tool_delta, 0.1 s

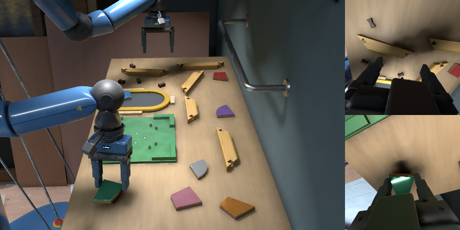R -156 631 740, -3 99 -16, 98 0 -18, 58. L -63 558 1438, 0 100 0, 100 0 2, 94. Base. Camera 668, -1 51 86, 100 1 0

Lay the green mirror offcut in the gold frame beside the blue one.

R517499463499507511491 L500500500 B500500500
